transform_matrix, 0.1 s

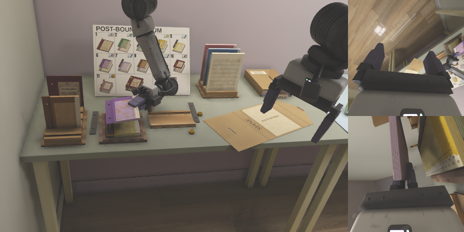R 195 -340 91, 96 -25 -11, -9 10 -99, 9. L 473 183 389, 9 -14 -99, -24 -96 12, 94. Base. Camera 1021 177 693, -77 -33 -54, -45 89 9
right matrix: -0.257 -0.092 0.962 0.195 -0.963 0.101 -0.248 -0.340 -0.074 -0.991 -0.114 0.091; gripper: 0.009
left matrix: 0.968 -0.235 0.089 0.473 -0.222 -0.965 -0.141 0.183 0.119 0.117 -0.986 0.389; gripper: 0.094
base: 0.000 0.000 0.000

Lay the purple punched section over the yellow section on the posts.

right matrix: -0.258 -0.092 0.962 0.195 -0.963 0.107 -0.248 -0.340 -0.080 -0.990 -0.116 0.087; gripper: 0.006
left matrix: 0.968 -0.235 0.089 0.473 -0.221 -0.965 -0.142 0.183 0.120 0.117 -0.986 0.389
